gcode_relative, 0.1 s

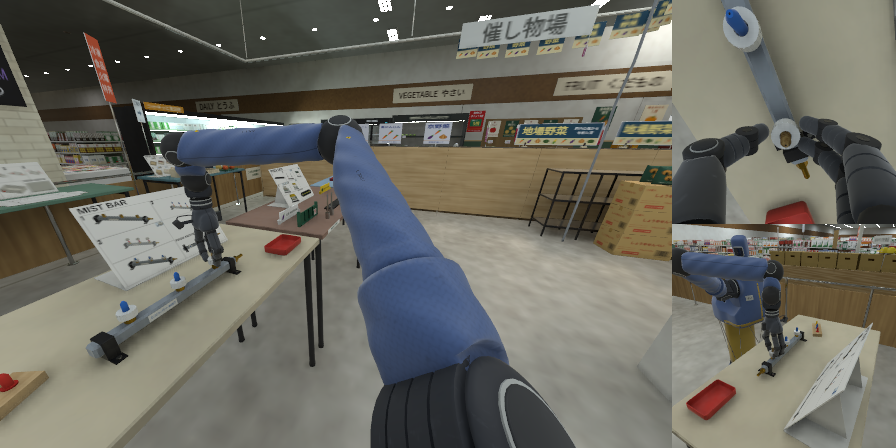R 828 -408 91, 0 0 -100, 99 -17 0, 38, tips 0 -31 177, 15 29 178, -15 30 178. Camera 108 -83 466, 52 -78 -35, -83 -56 0

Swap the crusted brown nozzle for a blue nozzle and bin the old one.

G91 G1 X0.0 Y0.0 Z0.0 A0.0 B0.0 C0.0 S38.4
